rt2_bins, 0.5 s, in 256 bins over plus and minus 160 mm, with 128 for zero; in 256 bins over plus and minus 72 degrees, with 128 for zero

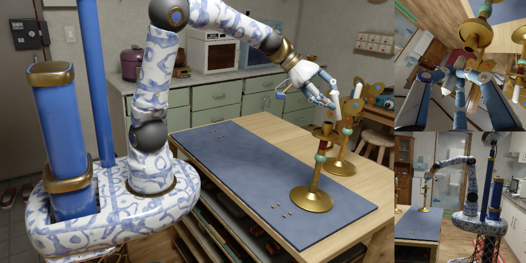R 567 -146 1137, 55 -56 -62, 72 69 1, 10, tips 0 -24 150, 6 -4 143, -7 4 146. Base. Camera -70 -757 1410, 31 85 -43, 94 -34 2

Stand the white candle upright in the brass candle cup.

0 128 128 127 130 130 128 255 128 128 128 128 128 128 128 128 128 128 128 128
